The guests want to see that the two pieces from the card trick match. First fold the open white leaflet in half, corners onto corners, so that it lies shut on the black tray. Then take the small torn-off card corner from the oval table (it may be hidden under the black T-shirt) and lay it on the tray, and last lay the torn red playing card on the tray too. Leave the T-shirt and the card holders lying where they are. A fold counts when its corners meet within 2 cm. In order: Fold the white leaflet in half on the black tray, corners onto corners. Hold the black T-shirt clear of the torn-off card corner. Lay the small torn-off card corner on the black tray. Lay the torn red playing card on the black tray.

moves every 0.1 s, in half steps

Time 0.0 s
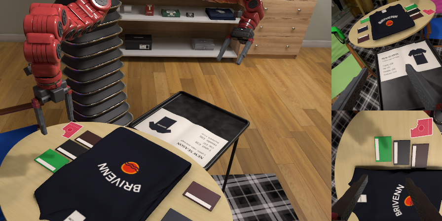C536 R427642418500600500563500577080e423581464 L568623505456566439430518569080e564578581

R501504494 L502502496500500500460
R502510490498492505500 L503514493499494502460
R510520487494480513500 L503530488498486504460
R517530481492468518500e507532514 L505544485498480505460e474542514
R522536479490462522500e510542516 L504552482497476507460e461558509
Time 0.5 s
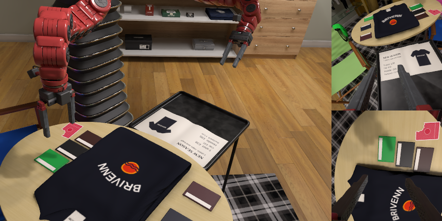C536 R429645417493600497554507584080e425584465 L568628504459564435425517564040e562581581

R525536478489458524500 L506552483497474507460e452568498
R523536478487458525500 L506554481496474509467e444578488
R525534478487458525500 L508554482497474507500e438578477
R530532478487458523500 L506558483499474508500e437578469
R538530480487458523500 L504560486500472509500e440570473
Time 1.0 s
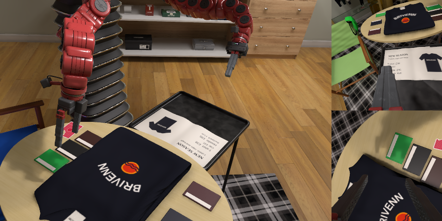C536 R434652414478596484524521595080e431592468 L569638501468560427414514549000e552595578

R540530485488458521500 L502562486498472510500e441564480
R545526487488458521500 L503558484498474510500e449556486
R551524488489456519500 L507556484497474507500e457550489
R553524489488456521500 L506556483497474507500e456546491
R552526491488456521500 L506558483497474507500
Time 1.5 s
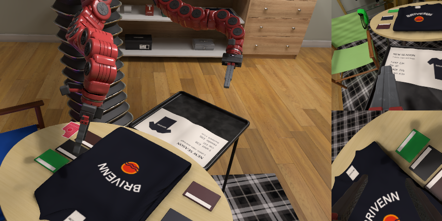C536 R442656412472591470494529595080e438599473 L570648499477557421406509533000e542606575

R554522492487456518500 L507556484497472507500
R557520495487456518500 L505556485499474508500
R558518502489454519500 L505554485499474508500
R562514508489454519500 L507554484497474507500
R565510512490454517500 L505556485497472507500
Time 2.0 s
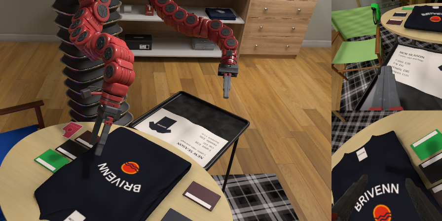C536 R455660413472583452457533584080e441605479 L571660496490554416401503513000e535613573

R569508513489454515500 L507558485497472507500
R570506514489454515500 L505546489499478506500
R570508516489456515500 L506528492
R569510522490454517500
R572508526488454517500e501526538 L503506497500496500500
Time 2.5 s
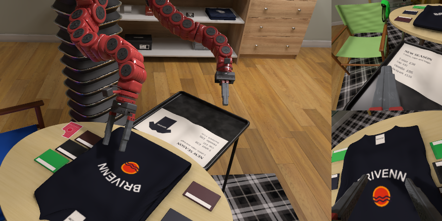C536 R469660417480576438429532563080e443609485 L572667494498553415400500502000e531618573

R574504531489454515500e500530539
R572504539490454513500
R570504545490454513500
R573502548488452512500
R572504550488454512500
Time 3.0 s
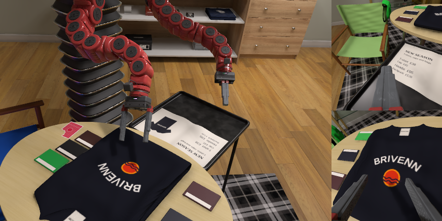C536 R483660425494570429411529536080e442613492 L572667494499553415400500501000e530618573

R569506551490454513500e493518534
R569508555490454513500e494522537
R569512562488452512500
R563520570486452511500
R561524578487452509500
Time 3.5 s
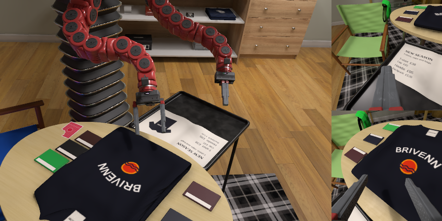C536 R497662437512564424402522503080e440617499 L572667494499553415400500501000e530618573

R560524580488454508500
R559526584490452508500
R558526585487452509500
R555526588487452509500e485522533
R547522591487454509500e479526537
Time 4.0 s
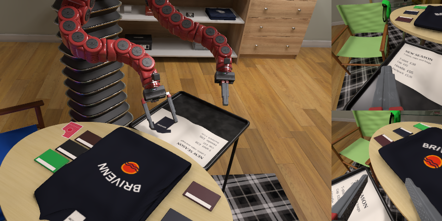C536 R510667456535557426407513465080e437620504 L572667494499553415400500501000e530618573

R542514596487454505500
R537510602485452504500
R531508606485452504500
R530506608485452504500
R530506608485452504500
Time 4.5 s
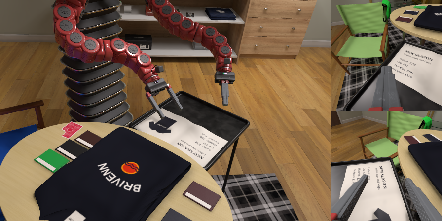C536 R517668478556551435423504436080e432622508 L572667494499553415400500501000e530618573

R525506586488462503500
R516506551
hold
hold
R501502498502498501500
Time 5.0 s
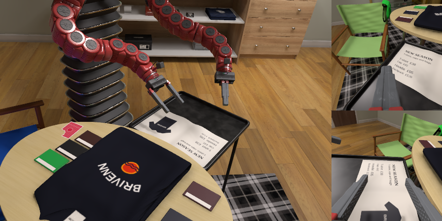C536 R520668487564549441432500426080e431622509 L572667494499553415400500501000e530618573

hold
hold
hold
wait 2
R500504496 L502504495
R501506494
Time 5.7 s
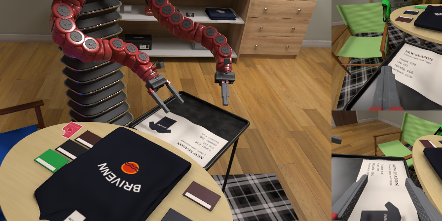C536 R520668487564550442433500426080e431622508 L572667494499553415400500501000e530618573

L502504495
hold
hold
hold
R499506497 L502508496
R499518497e503520508 L502520496e498516505
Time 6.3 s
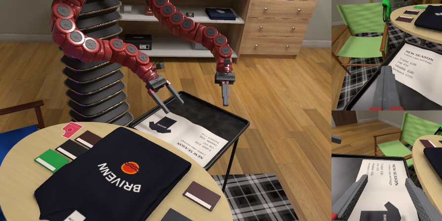C536 R520669487564550442433500426080e431622508 L572668494499553415400500501000e531618573

R501536498e503538508 L501536498e498534505
R502554496e503554508 L499554497e497552503
R502568496e506562507 L500568496e499560506
R500562496e504558506 L500564496e499558506
R499560497e505556504 L500558496e498554505
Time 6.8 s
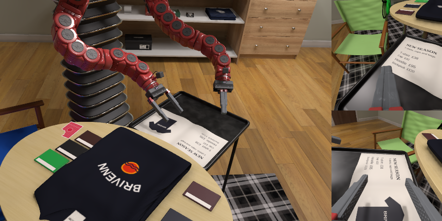C536 R520680486564550442433500426080e431632509 L572679494499553415400500501000e532627574

R500556500500500500500e505554504 L501554498e495556502
R500556500e505556504 L501556498e495558502
R501556498e505556504 L502556496e495560502
R501550498e503552503 L502550496e492558499
R501536498e503538503 L502536496e491546496
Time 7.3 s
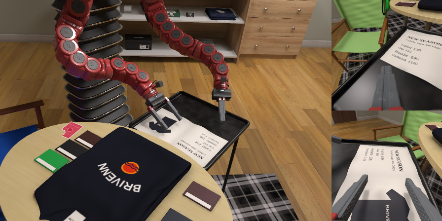C536 R520690487564550442433500426080e431643509 L572688494499553415400500501000e532638574

L501520498
hold
hold
hold
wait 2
Le492518503
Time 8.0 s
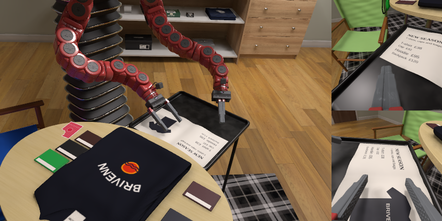C536 R520692487564550442433500426080e431646509 L572691494499553415400500501000e531641573

Le489528504
L502502496
R500504496 Le496526509
Le498526514
R499504497
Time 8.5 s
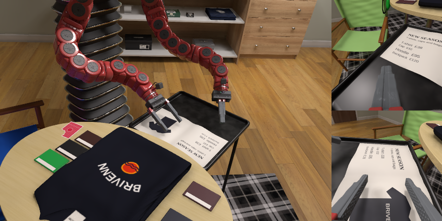C536 R520692487564550442433500426080e431646509 L572691494499553415400500501000e530646574

Le500524520
hold
L502500496e504518520
hold
hold
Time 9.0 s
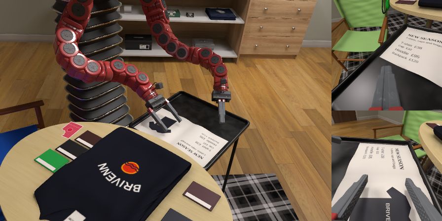C536 R520692487564550442433500426080e431646509 L572691494499553415400500501000e531649576

hold
hold
hold
R502504496
R503508497
R504512495
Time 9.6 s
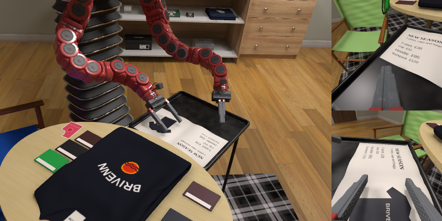C536 R520692487564550442433500426080e431646509 L572691494499553415400500501000e531649576

R504516495
R506516496
R506516496
R505516498502498501500
R505518498
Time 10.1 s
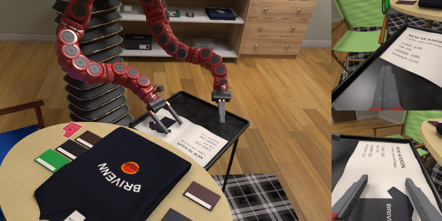C536 R521695486564550442433500426080e432648509 L572691494499553415400500501000e531649576

R503518497
R501518498
R501518498
R501518498
R501518498
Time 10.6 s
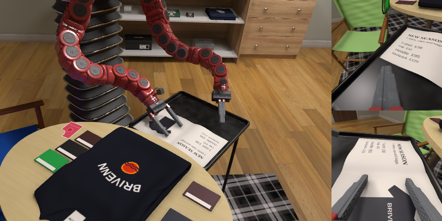C536 R522698486565550442433500425080e432649509 L572691494499553415400500501000e531649576

R499518497
R499502497
hold
hold
hold
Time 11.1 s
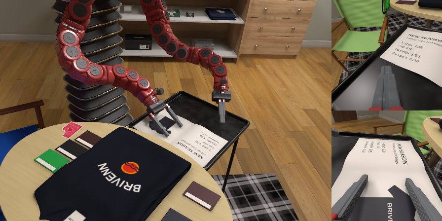C536 R521698486565550442433500425080e432649509 L572691494499553415400500501000e531649576

hold
hold
R501504498 L497514492
L494526484500498500500
L493532481
L495534482
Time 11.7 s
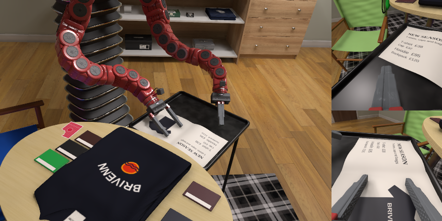C536 R521698486565550442433500425080e432649509 L571693493499553415400499501000e531650575

L497528488501498498500
L497524492
R502504496 L498522495
R504504495 L501518498
R510506492500502500500 L501514498
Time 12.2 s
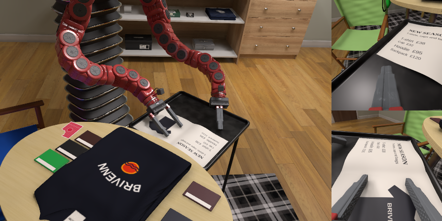C536 R521698486565550442433500425080e432649509 L571698491500553415400500500000e531651575

R517506488
R523506482
R528506477
R532506473
R535506472
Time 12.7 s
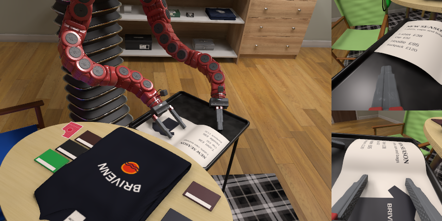C536 R526698483564550442433500426080e436650509 L571699491500553415400500500000e531651575

R536506470
R533506471
R522506479
hold
hold
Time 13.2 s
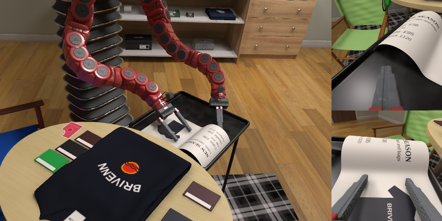C536 R531698479564550442433500426080e441650508 L571699491500553415400500500000e531651575

hold
hold
L497498488497500501500
L489494475
L477494459496502500500
L466498445496502500500
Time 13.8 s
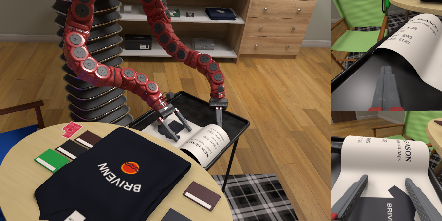C536 R531698479564550442433500426080e441650508 L570698489500552415400500500000e530651573

L458502437496504500500
L456502432496504500500
L454504431
R502506496 L458502437497504501500
R491506505 L469502453498502499500
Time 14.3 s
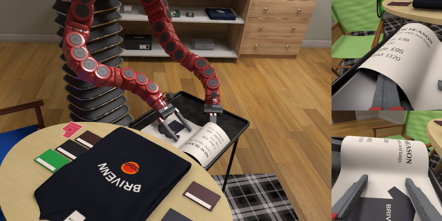C536 R531698479564550442433500426080e441650508 L560697476498549413400500503000e528649566

R478506514
R467506520
R462504525
R466490522501500503500
R467476520502500505500
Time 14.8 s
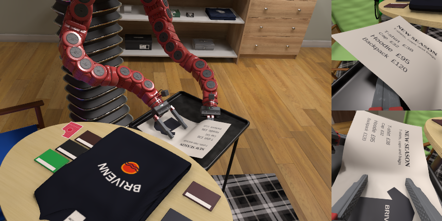C536 R526698484564550442433501426080e436649509 L558697472497549413400500503000e527648565

R459468523502500505500e469474506
R445468534504498506500e449486521
R424478542504500506500e434492529
R410486549506500507500e422488533
R400494556506500505500e414494540 L502504496
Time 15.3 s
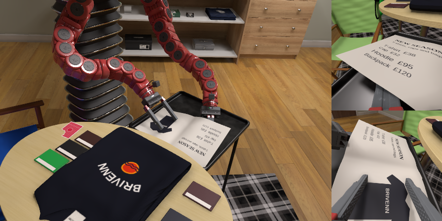C536 R515692490562553443433499426080e425645511 L558697472497549413400500503000e527648565

R400500556506500505500e407500550
R410510549505500504500
R427518540
R449528525
R467534516
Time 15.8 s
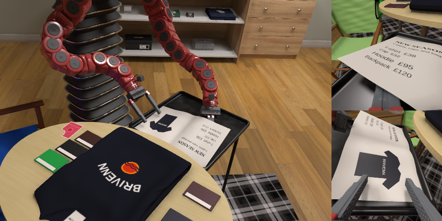C536 R496694502561557445433500426080e410645518 L558697472497549413400500503000e528648564

R481534507
R492530503
R498520499
hold
hold
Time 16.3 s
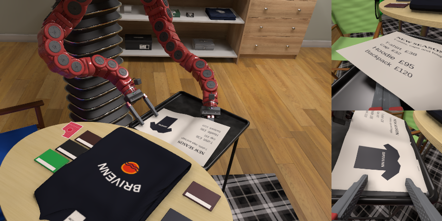C536 R494698503561557445433500426080e411647515 L558697472497549413400500503000e528648564

hold
hold
hold
hold
L510484498493504501500
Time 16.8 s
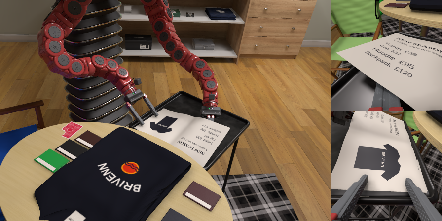C536 R494698503561556445433500426080e411647515 L558697472497549413400500503000e528648564

L517464497488508501500
L516444498488510501500
L504432502491510500500
L488424508493512501500
L477416512496516500500
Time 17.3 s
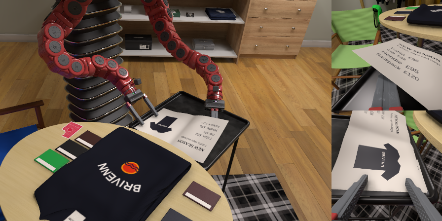C536 R494698503561556445433500426080e411647515 L559686473492543410400500509000e530646566

L468414516497522501500
L456414520497528501500
L443420520499534502500
L432422520497538501500
L421432519499544502500
